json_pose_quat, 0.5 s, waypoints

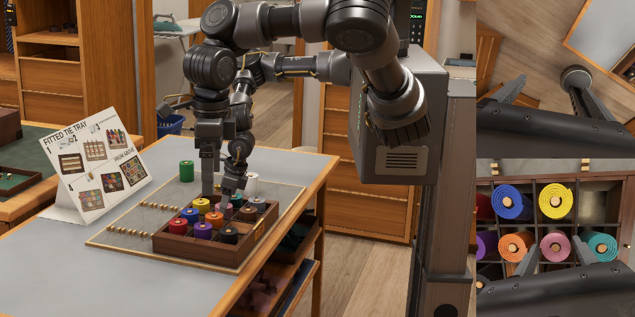R 482 -202 85, 25 -3 -97, -10 -99 0, 65. L 449 473 444, 0 0 -100, 0 -100 0, 110. Base. Camera 328 1629 894, 6 -94 -34, -100 -6 0
{"right": {"position": [0.482, -0.202, 0.085], "rotation": [0.009, 0.991, -0.049, 0.126], "gripper": 0.065}, "left": {"position": [0.449, 0.473, 0.444], "rotation": [0.000, 1.000, 0.000, 0.000], "gripper": 0.110}, "base": [0.000, 0.000, 0.000]}

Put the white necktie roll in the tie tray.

{"right": {"position": [0.482, -0.203, 0.117]}}
